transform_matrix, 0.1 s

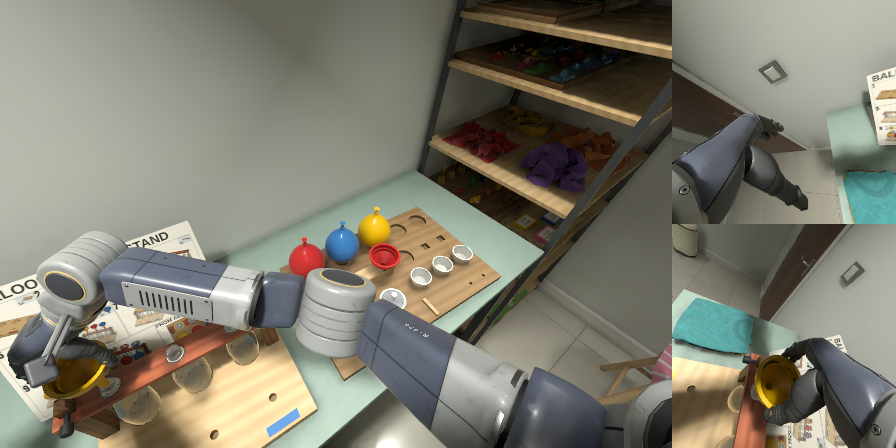R 339 372 1061, -1 3 -100, -8 100 3, 80, tips 15 0 125, 24 95 126, 6 94 125, -10 43 56, -22 41 51. L 162 683 1245, 0 -1 -100, -60 -80 0, 96, tips 15 12 123, 21 -106 124, 4 -106 125, -13 -107 122, -28 -104 102. Base. Camera 114 -7 1548, 71 -10 -70, -13 -99 0
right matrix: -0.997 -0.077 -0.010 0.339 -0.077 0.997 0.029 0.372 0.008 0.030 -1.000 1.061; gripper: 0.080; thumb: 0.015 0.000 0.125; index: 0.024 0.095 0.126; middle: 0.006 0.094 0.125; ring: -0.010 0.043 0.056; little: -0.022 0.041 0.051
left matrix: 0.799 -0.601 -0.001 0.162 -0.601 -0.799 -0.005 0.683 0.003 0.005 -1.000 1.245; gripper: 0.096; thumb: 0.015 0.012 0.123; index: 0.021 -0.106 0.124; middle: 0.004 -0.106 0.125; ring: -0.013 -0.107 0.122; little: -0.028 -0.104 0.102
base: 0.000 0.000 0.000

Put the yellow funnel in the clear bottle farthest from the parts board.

right matrix: -0.997 -0.077 -0.010 0.339 -0.078 0.997 0.029 0.373 0.008 0.029 -1.000 1.056; gripper: 0.065; thumb: 0.015 0.015 0.126; index: 0.023 0.091 0.127; middle: 0.006 0.085 0.125; ring: -0.010 0.044 0.056; little: -0.021 0.041 0.051
left matrix: 0.799 -0.601 -0.001 0.161 -0.601 -0.799 -0.005 0.684 0.002 0.005 -1.000 1.245
